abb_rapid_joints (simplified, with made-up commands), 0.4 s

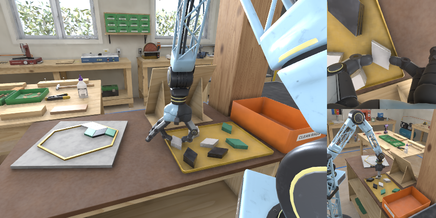R joints 41 33 -7 121 9 26 -71, 438 -396 905, 0 0 -100, 96 29 0, 38, tips 0 -33 158, 30 120 161, 0 29 160, -30 120 160. Torso joints 543. Base. Camera 197 210 1329, 41 -82 -39, -89 -45 1
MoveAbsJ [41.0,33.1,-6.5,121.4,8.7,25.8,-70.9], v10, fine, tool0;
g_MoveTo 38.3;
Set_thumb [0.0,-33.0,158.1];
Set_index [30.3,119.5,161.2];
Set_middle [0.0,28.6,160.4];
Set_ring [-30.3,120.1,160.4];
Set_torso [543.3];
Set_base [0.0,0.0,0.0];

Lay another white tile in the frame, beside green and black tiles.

MoveAbsJ [40.6,32.6,-6.4,121.1,8.2,26.6,-71.2], v20, fine, tool0;
g_MoveTo 23.2;
Set_thumb [0.0,-30.5,157.6];
Set_index [30.3,111.4,167.0];
Set_middle [0.0,25.0,158.8];
Set_ring [-30.3,112.6,165.6];
Set_base [0.4,0.0,0.0];
